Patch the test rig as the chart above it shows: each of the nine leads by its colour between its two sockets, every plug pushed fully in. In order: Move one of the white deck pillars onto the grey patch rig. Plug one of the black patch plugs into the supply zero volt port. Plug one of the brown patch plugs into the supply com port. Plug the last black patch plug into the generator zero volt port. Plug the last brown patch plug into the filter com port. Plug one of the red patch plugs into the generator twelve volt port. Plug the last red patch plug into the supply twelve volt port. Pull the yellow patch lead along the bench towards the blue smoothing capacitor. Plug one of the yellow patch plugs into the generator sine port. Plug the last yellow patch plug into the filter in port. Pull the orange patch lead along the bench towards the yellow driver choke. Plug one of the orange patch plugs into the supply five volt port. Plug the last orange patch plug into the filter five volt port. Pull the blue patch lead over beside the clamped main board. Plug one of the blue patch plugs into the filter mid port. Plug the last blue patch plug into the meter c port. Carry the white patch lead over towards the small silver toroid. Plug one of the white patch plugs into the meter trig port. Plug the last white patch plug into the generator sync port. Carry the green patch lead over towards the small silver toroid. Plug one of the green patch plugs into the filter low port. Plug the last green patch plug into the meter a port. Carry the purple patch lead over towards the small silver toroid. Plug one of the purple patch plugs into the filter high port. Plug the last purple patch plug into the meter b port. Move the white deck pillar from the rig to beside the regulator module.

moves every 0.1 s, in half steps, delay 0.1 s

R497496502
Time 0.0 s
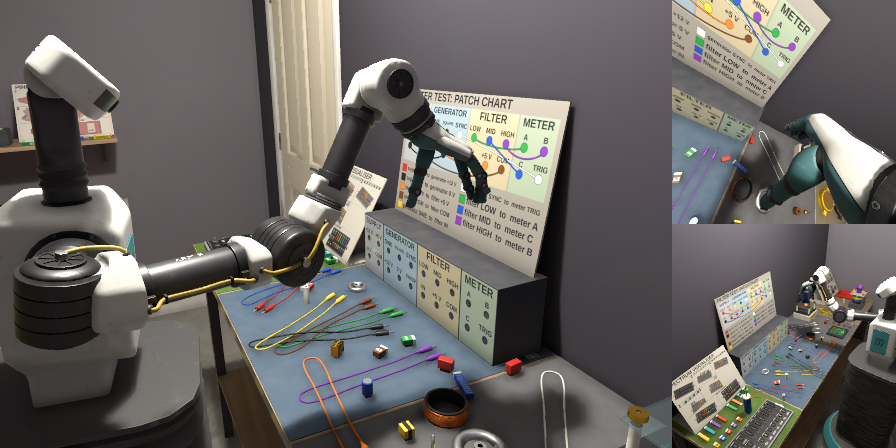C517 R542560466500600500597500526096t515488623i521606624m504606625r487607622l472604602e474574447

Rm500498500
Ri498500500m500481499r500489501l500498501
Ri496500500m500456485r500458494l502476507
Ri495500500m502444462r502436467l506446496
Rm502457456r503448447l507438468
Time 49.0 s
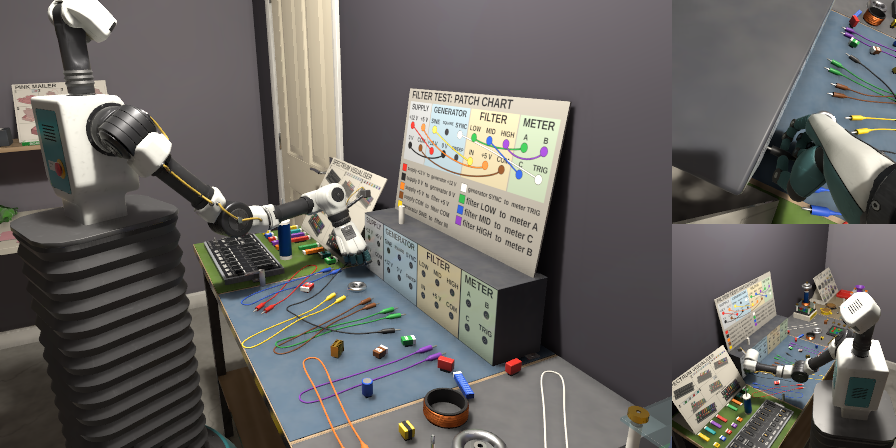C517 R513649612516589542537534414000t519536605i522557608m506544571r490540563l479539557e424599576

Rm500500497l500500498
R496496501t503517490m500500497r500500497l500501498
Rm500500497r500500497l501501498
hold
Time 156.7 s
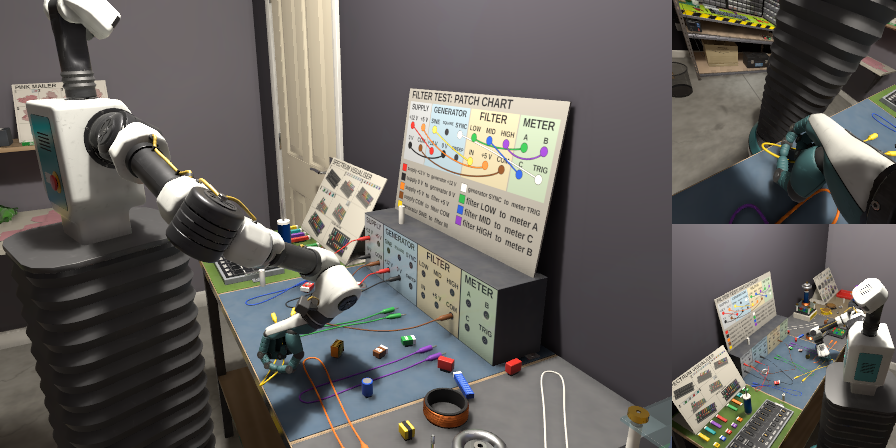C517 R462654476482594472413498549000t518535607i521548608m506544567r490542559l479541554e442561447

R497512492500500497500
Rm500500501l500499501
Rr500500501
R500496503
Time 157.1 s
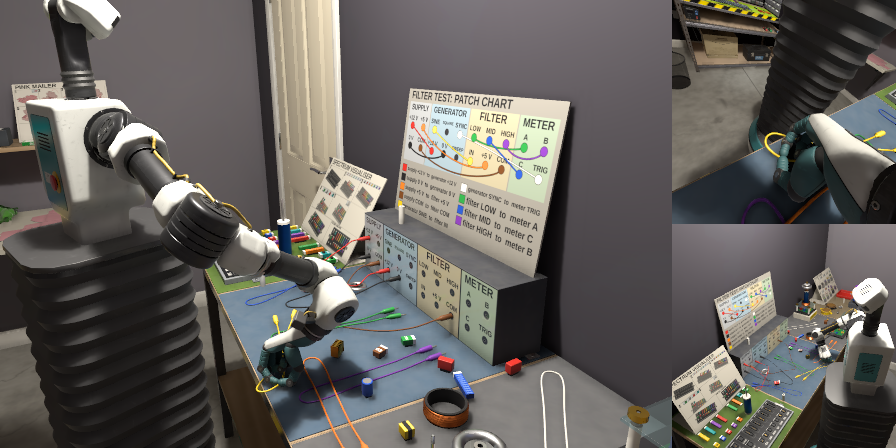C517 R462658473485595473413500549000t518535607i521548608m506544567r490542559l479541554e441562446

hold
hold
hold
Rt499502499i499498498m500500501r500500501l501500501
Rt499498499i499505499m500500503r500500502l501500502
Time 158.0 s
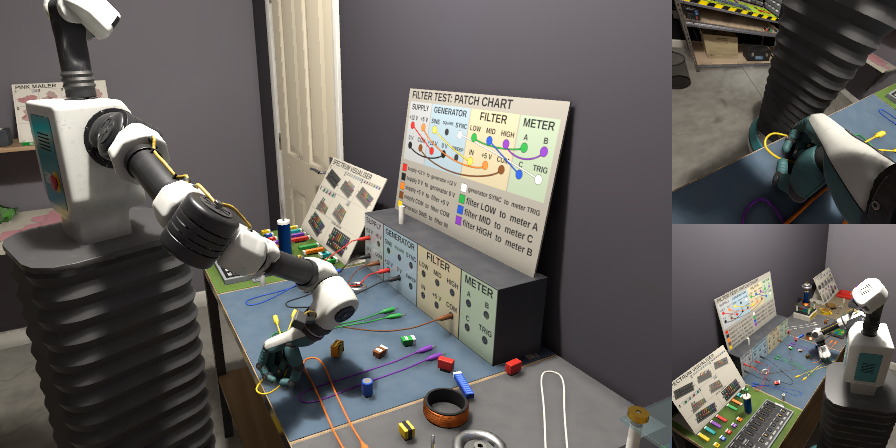C517 R462658473485595473413500549006t517531607i519560607m506543573r490541564l478540557e440563446

Rr500500501
Rl500500501
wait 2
R498494501
R500490503
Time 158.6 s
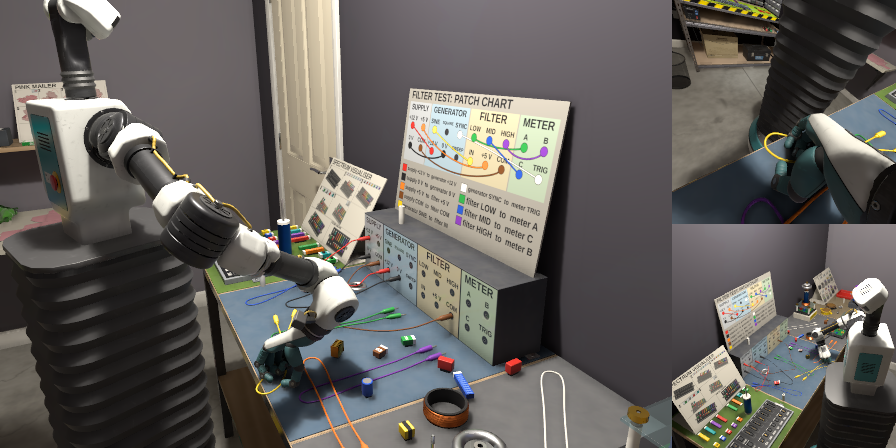C517 R462658473485595473413500549011t518529607i518565608m506543574r490540566l478540559e440563446

R500482503l501499501
R501474502
R504468515496508498500
R508464541489522498500
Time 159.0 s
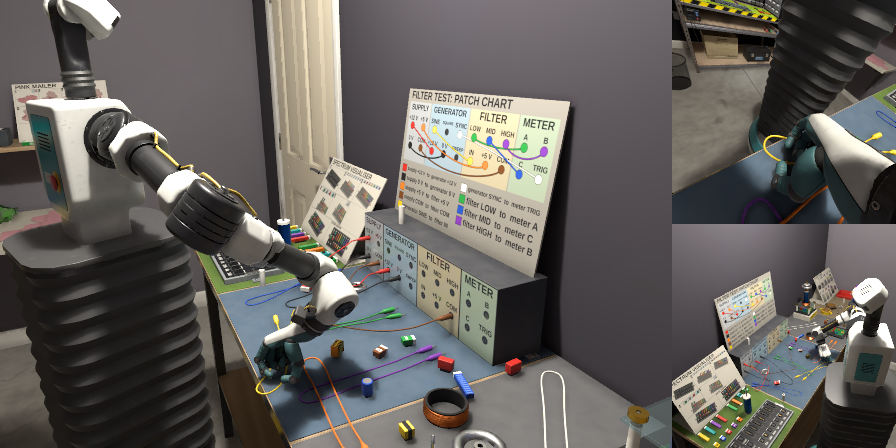C517 R462655473485595473413500549011t518529607i518565608m506543574r490540566l479539560e443557446

R513460568482538499500
R517454584478548497500
R515452588474554495500
R514454586474556495500
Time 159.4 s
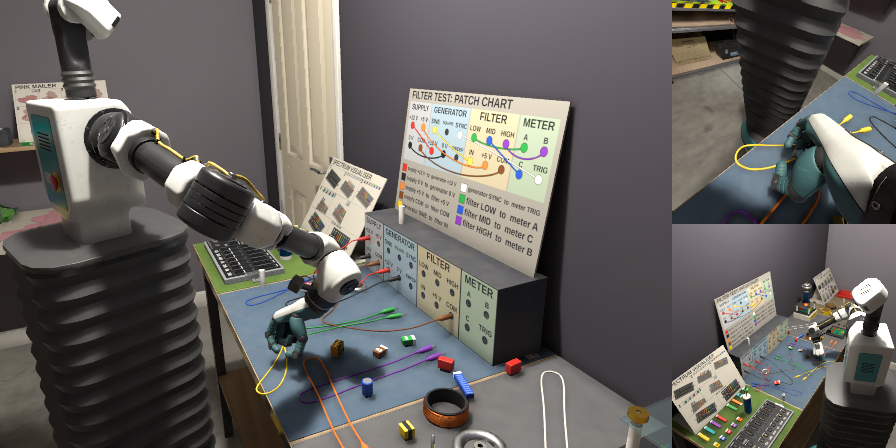C517 R465647487479591465429510570011t518529607i518565608m506543574r490540566l479539560e447553448

R509460583475558493500
R507466580477558492500
R507474577478560491500
R506486575483560490500
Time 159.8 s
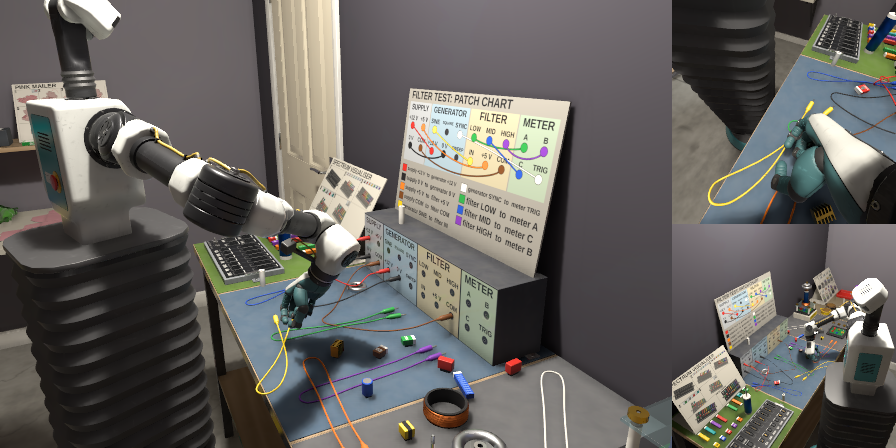C517 R467640502468586460461527588011t518529607i518565608m506543574r490540566l479539560e449552450

R505496571488560487500
R502504570491560484500
R501512569497560482500
R497518570504560482500
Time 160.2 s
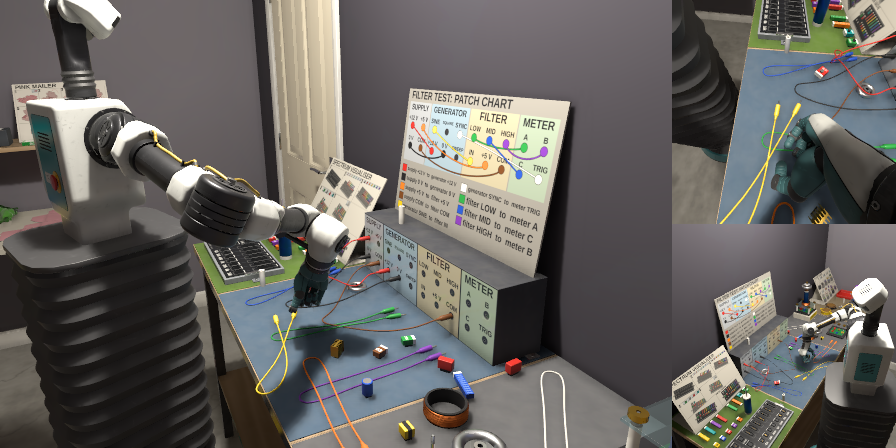C517 R468639516461586467501536593011t518529607i518565608m506543574r490540566l479539560e448555449

R496522568509560481500
R493520565514560482500
R491518559517558483500
R491514552519558481500
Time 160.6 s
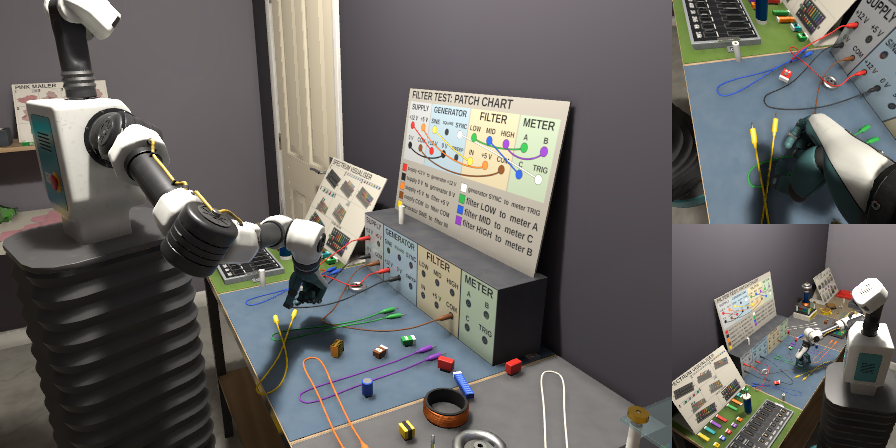C517 R467644530462592490543527586011t518529607i518565608m506543574r490540566l479539560e439567447

R494510542517558483500
R496506535515560484500
R498502524512560486500
R499500516510562487500
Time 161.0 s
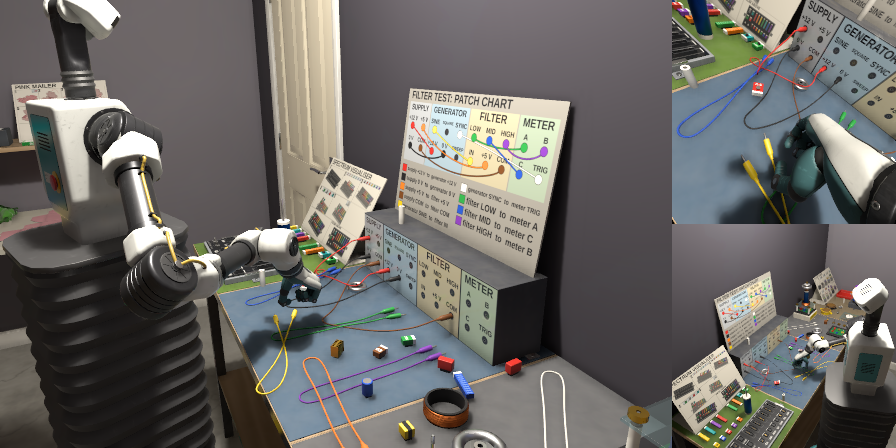C517 R467646539473595513576512564011t518529607i518565608m506543574r490540566l479539560e420586448

R498498507509562488500
R497498500506562491500
R494500492505560494500
R492502489504558495500
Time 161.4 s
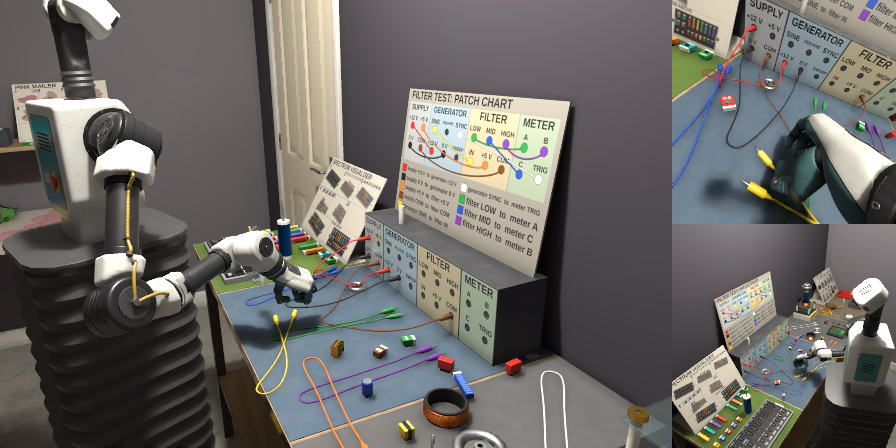C517 R467645540489596528596503527011t518529607i518565608m506543574r490540566l479539560e398602458

R489508488502550496500
R488516491500538497500
R491518494499524498500
hold
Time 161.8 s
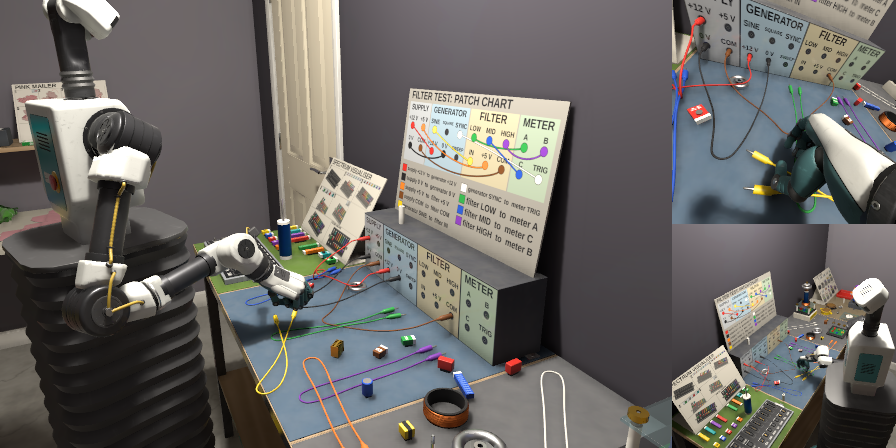C517 R466647538501595531600500496011t518529607i518565608m506543574r490540566l479539560e380609471

hold
hold
hold
hold
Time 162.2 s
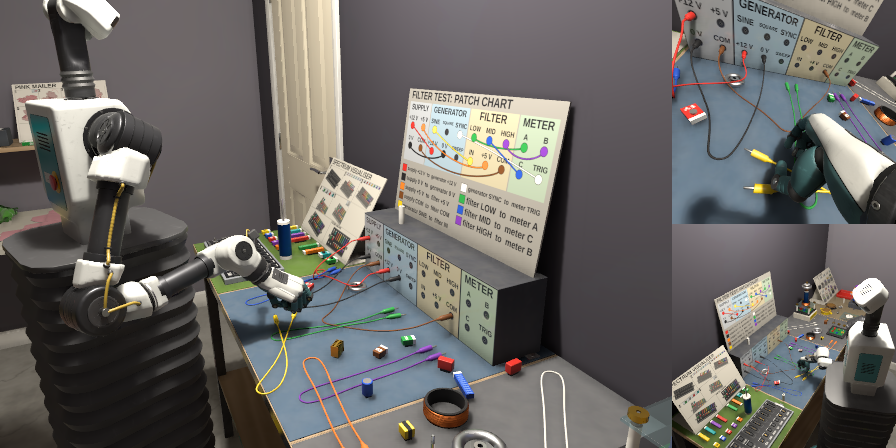C517 R465648537502595531600500494011t518529607i518565608m506543574r490540566l479539560e377610474

R500508513500502500500
R502518523
R503530538
R502536543
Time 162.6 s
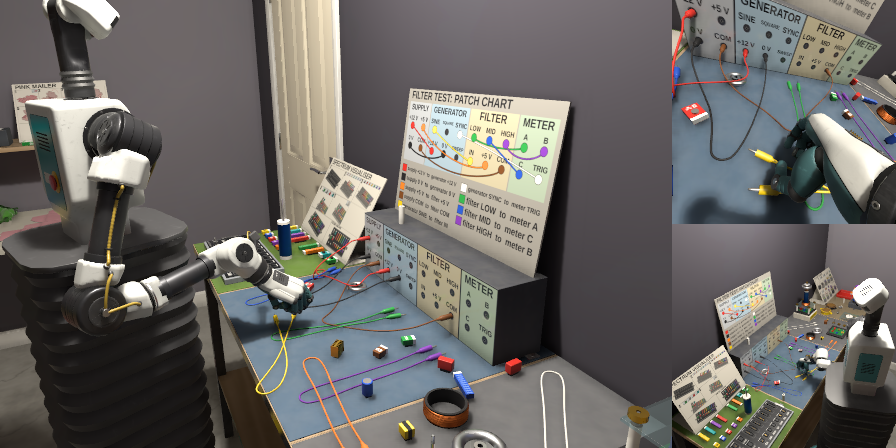C517 R466651540502595531600500493011t518529607i518565608m506543574r490540566l479539560e376611477

R502536536500502500500
R501532522
R500528510
R501522504
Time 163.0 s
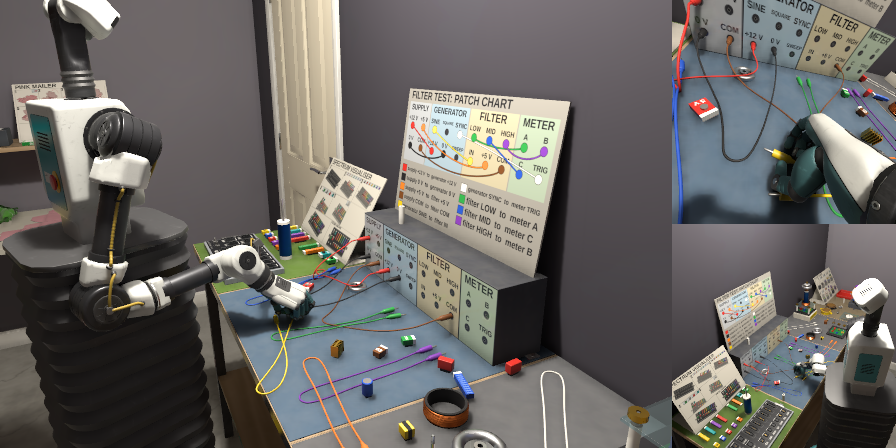C517 R466658546502595531600500492011t518529607i518565608m506543574r490540566l479539560e373614488

hold
hold
Rt499500500
hold
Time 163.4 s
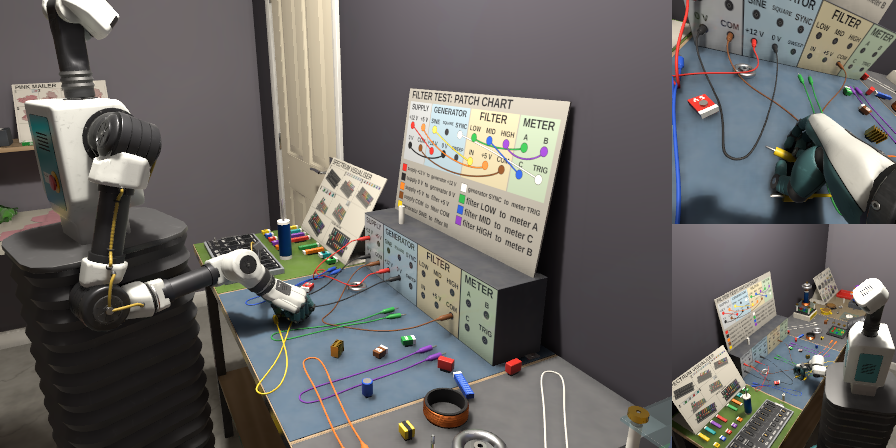C517 R466659546503595531600500492011t518529606i518565608m506543574r490540566l479539560e373614488

hold
Rt499505500i500495500
hold
hold
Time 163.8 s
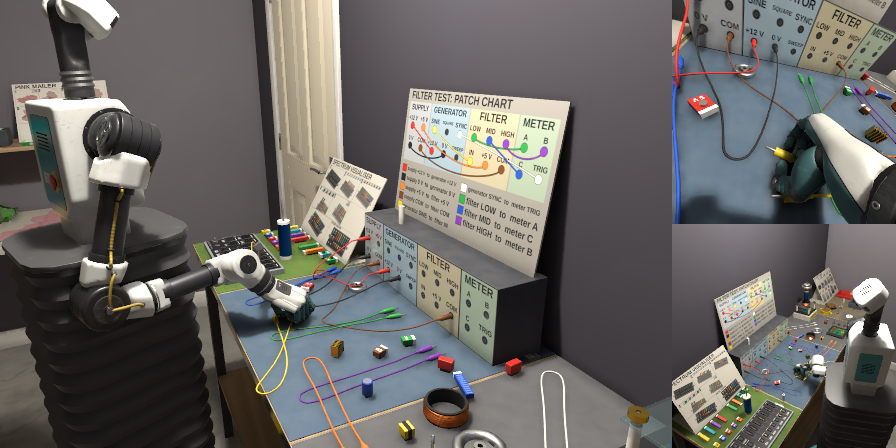C517 R466659546503595531600500492008t518530606i518563608m506543574r490540566l479539560e374614488

Ri501495500
hold
Rt500498501i501495501
Rt500498500i499500500
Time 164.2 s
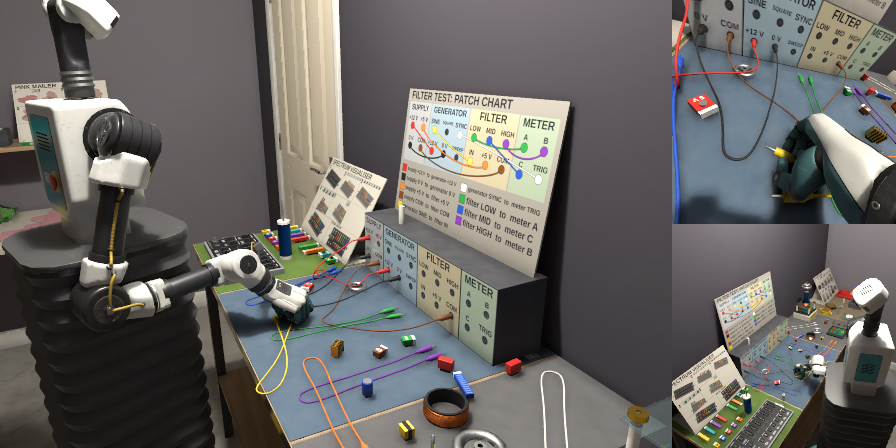C517 R466659546503595531600500492003t518533606i519558608m506543574r490540566l479539560e374614488

Rt500501499i500498498m500500498r500500499l500500499
R497504502t500504499i500498498m500500497r500500497l501500497
Rt500504499
R498502501t500504499i500497499m500500497r500500497
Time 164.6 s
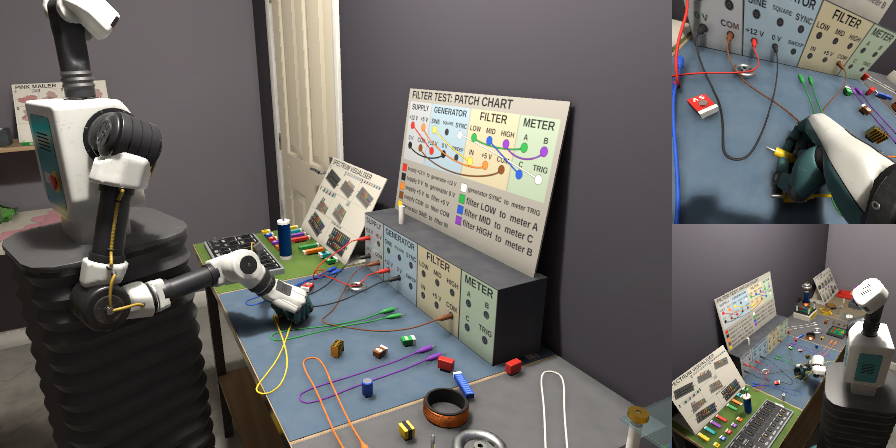C517 R466660546503595531600500492002t518534605i519557607m506544572r490540564l479539558e373614488

Ri500496499m500500497r500500497l501500497
Ri501496499m500500497
Rm500500497r500500497
Rm500500497r500500497l500500498
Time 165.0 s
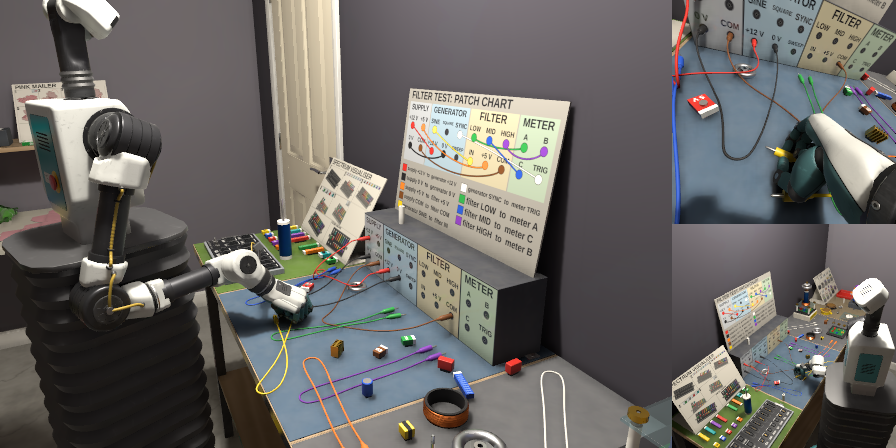C517 R466660546503595531600500492001t518535605i519557607m506544569r490540561l480539555e373614488

Rt500505498i501494498m500500497
R500494503t501511495i502489494r500501498l500501499
R500488503t502517491i503483490m500501498
R501478504t502516491i502485490m500501498r500501499l500501499
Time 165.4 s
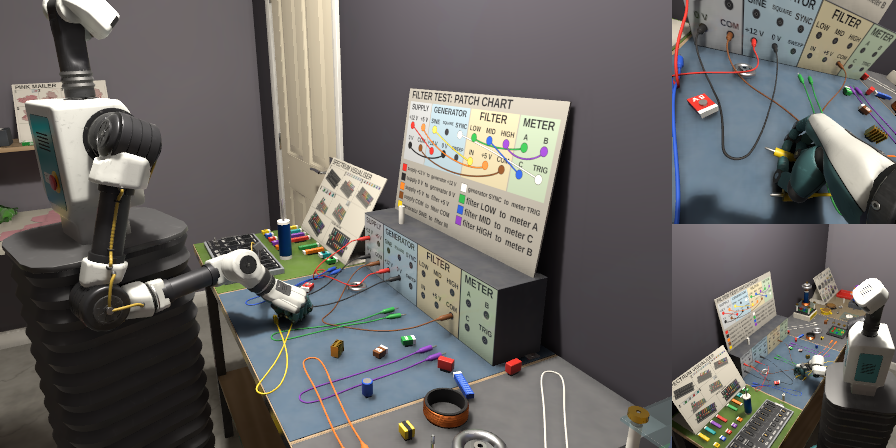C517 R466659546503595531600500492000t518535605i521556607m506544566r490540559l479540553e373614488

R502470503500502500500t501513494i500488494m500501498r499501498
R512456509501508502500t501508496i500492496m500501498l500501498
R525444517504514505500
R540442527506522508500t502509496i500492496r500501499l500501499
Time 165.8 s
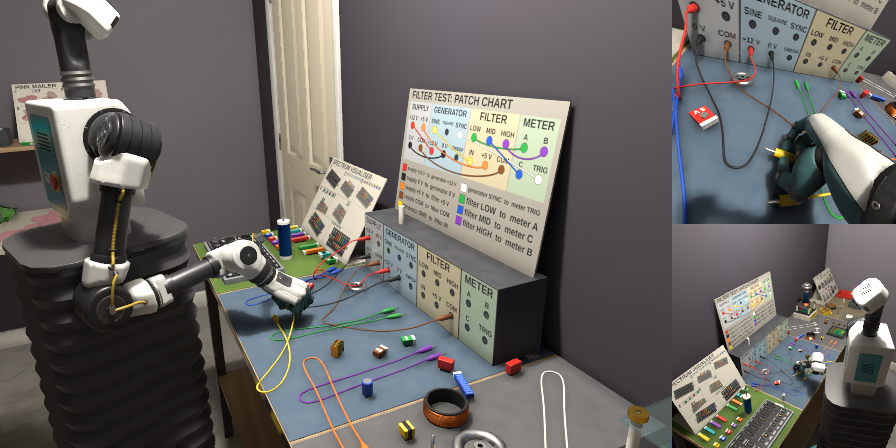C517 R468653546503595532599501489001t517535606i519556608m506545563r490541557l479541551e374615489

R553446535507530512500t502510495i502491495
R560452540508536514500r500502499l500501500
R560454540507536512500t502509496i502492496
R564450542507536510500
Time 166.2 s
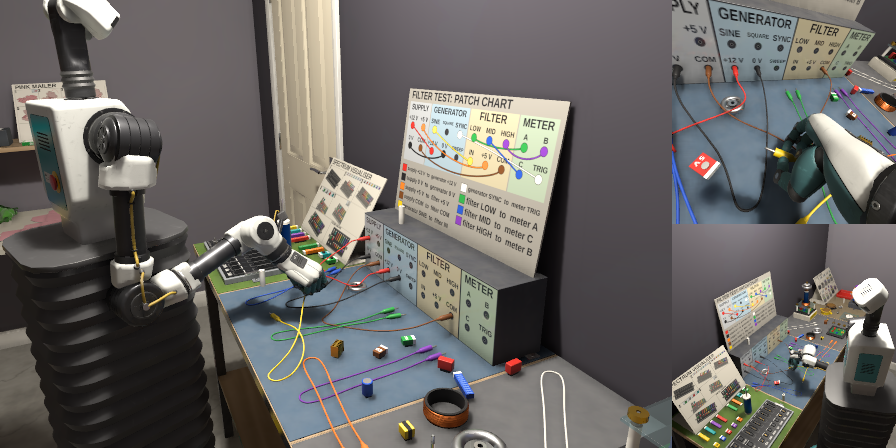C517 R478643553502593536594510468001t518535606i519556608m506545563r490543556l478542551e386619500

R565446544507536510500i501492495
R570442548506536511500
R574440550506536511500
R571448549504536509500
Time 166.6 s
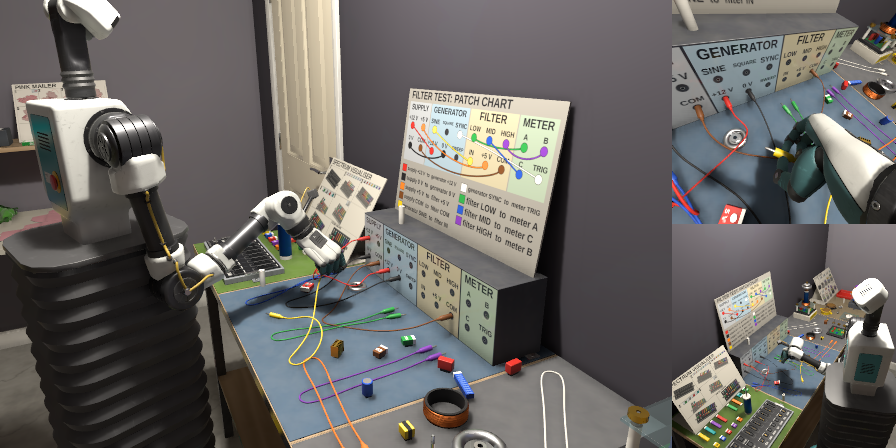C517 R492632562505592540583518447001t518535606i519556608m506545563r490543556l478542551e403619516

R566460548504536509500t501510495i501491495
R557476547506536511500t501509495i501492495
R548490544507536510500t501510495i502491495
R541502542507536510500
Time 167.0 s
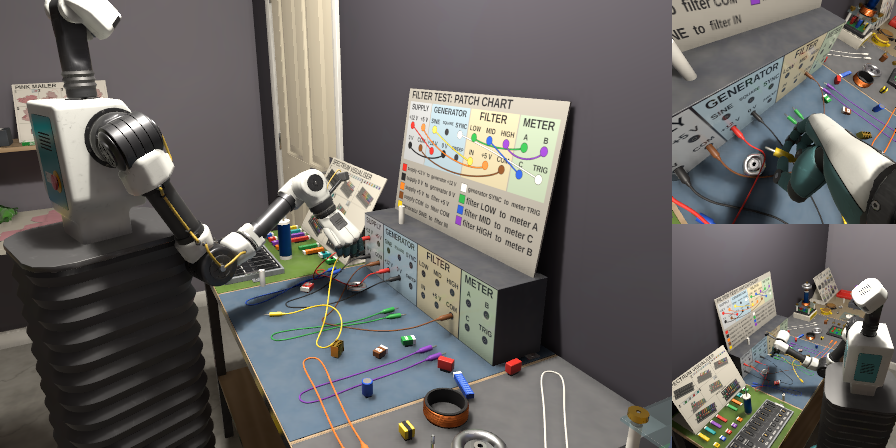C517 R505626571509591541566526429001t518535606i519556608m506545563r490543556l478542551e420612531

R540512540506536508500
R543522541506536508500t501509496
R544528539505532506500t501510495
R542526533504522505500t502512494i502489494
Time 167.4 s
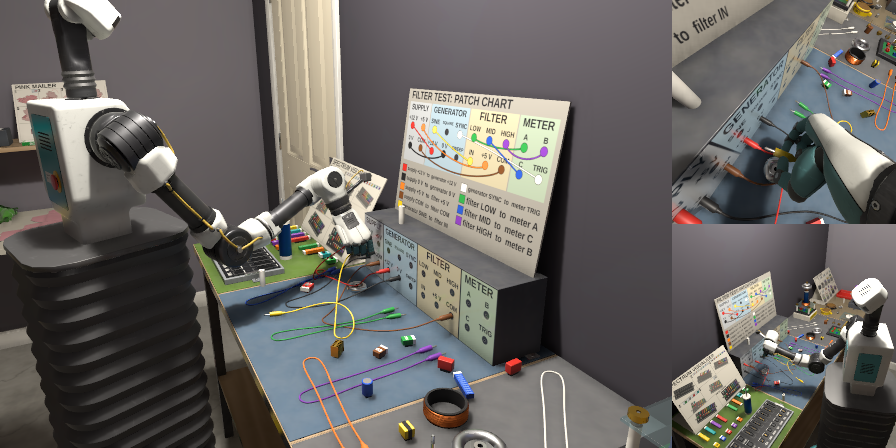C517 R514630580513590542544533417001t518535606i519556608m506545563r490543556l478542551e429605541

R535522524502514503500t502514492i502487492
R520512510t502516491i501485490
Rt503518489i499484489
R497496500t503514492i500488492
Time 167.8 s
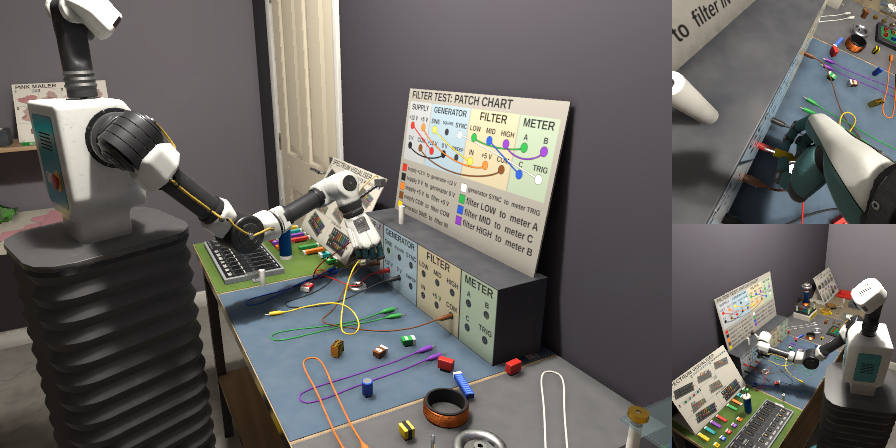C517 R520634584515590542536535413000t517535606i520556608m506545563r490543556l478542551e435598546

Rt503509496i501492496m500500499r500501499l500500499
Rr500500499
Ri499492495
Rl501500500
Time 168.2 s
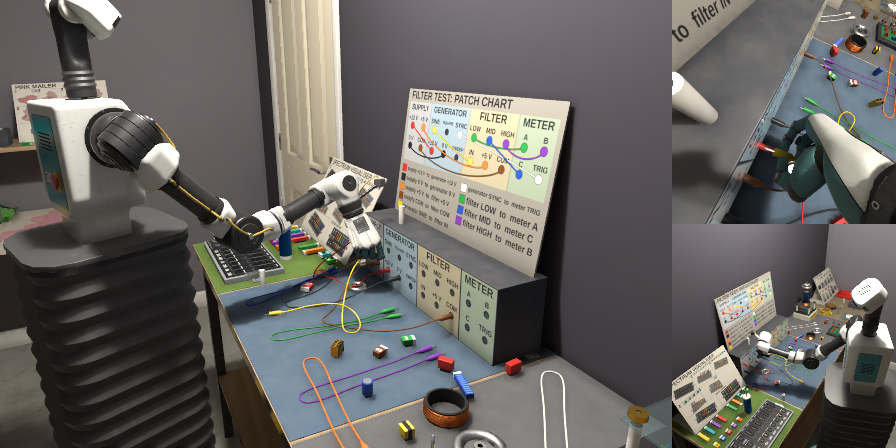C517 R520634584515589542536535413001t518535606i521556608m506545562r490543555l478542550e435598546

R497494500
hold
hold
hold
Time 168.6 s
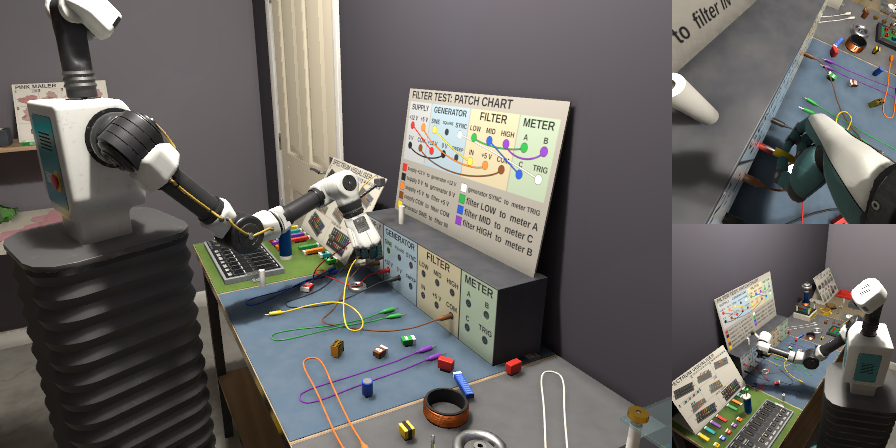C517 R520634584515589542536535414001t518535606i519556608m506545562r490543555l478542550e435598546

hold
R501498502
R507498502
R510498503
R510496503
R505498504
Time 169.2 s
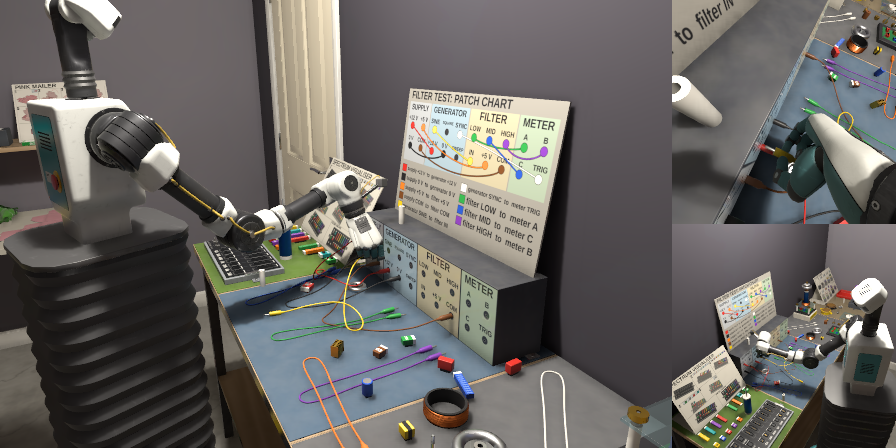C517 R522634584515589542536535413001t518535606i519556608m506545562r490543555l478542550e436597546

R505496504
R502496503
R502494503
R502494503498498501500
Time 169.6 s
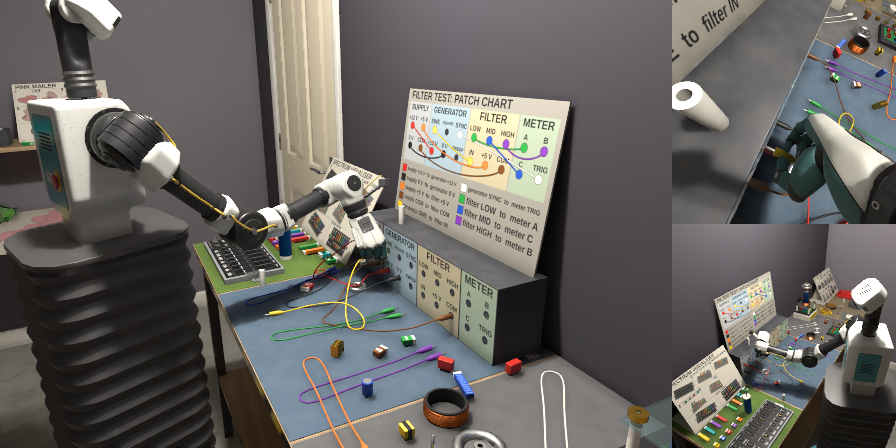C517 R524634585515589542536535413001t518535606i519556608m506545562r490543555l478542550e437596547

hold
R503496500498498504500
R503496500498498504500
R503494500498498504500
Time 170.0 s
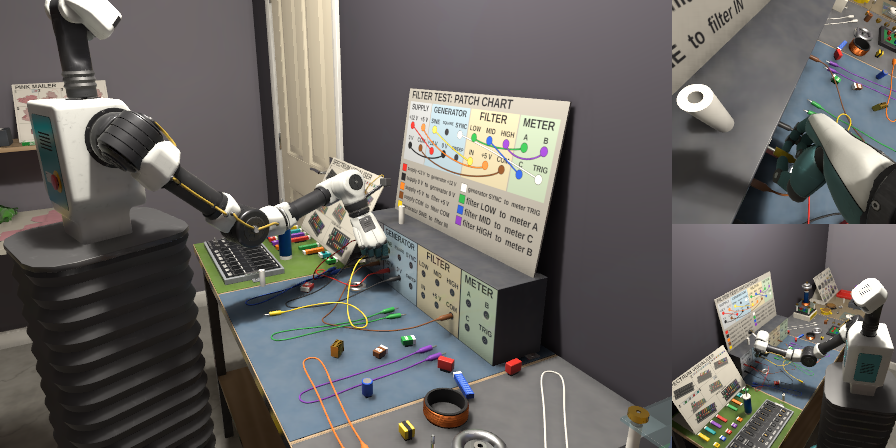C517 R524634585513590541537534413001t519535606i519556608m506545562r490543555l478542550e439595548

R501494502500498503500t501511494i502490494m500500501r500500501l500500501
Rt502513493i503488493
Rt502515492i503486492
Rt502516491i503485490
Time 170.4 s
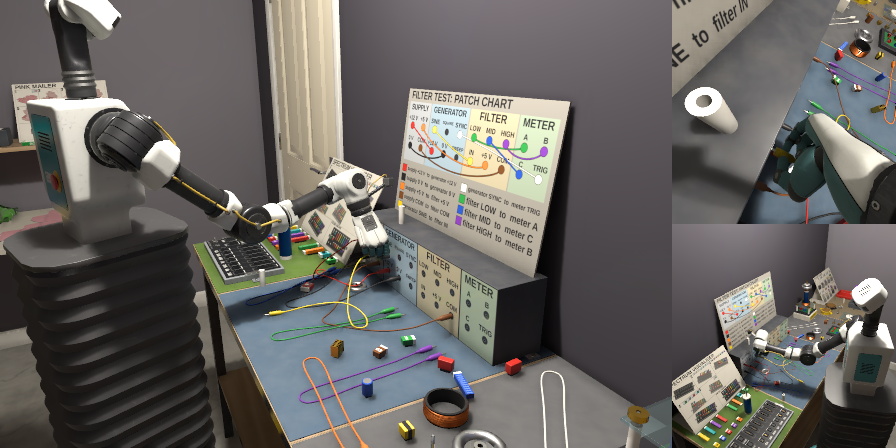C517 R525634585511591541537535414000t518535606i519556608m506545562r490543556l478542551e440593548

Rt503518490i504483489
Rt503519489i504482488
R502496503
R505496504
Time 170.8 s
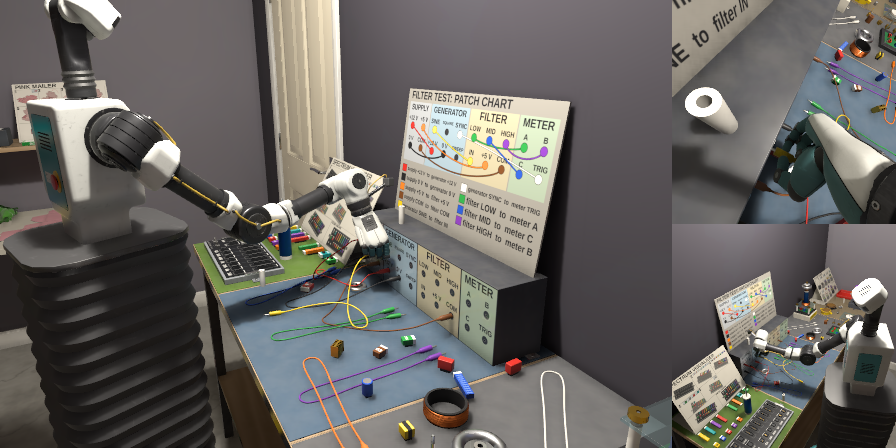C517 R525634585511591541537535414000t518536606i519556608m506545563r490543556l478542551e440593548

R508496504
R510494507
R510494507
R512494509
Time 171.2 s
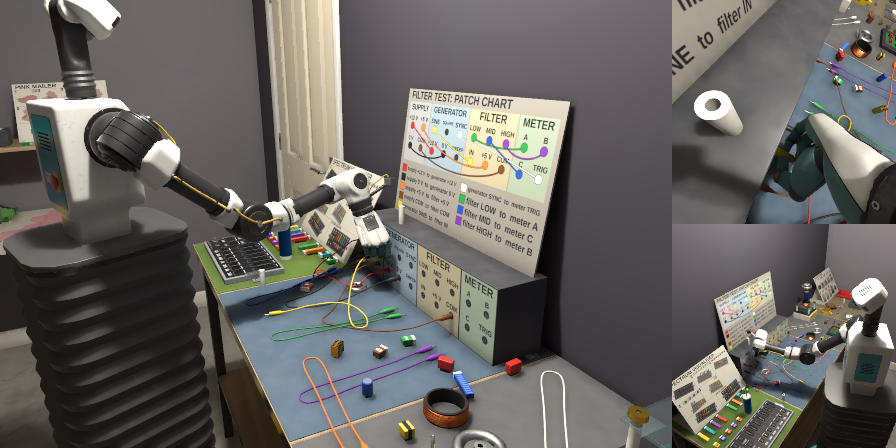C517 R526634586511591541537535414000t518536606i519556608m506545563r490543556l478542551e441592549

R514494509
R516494511
R518494511
R520494513
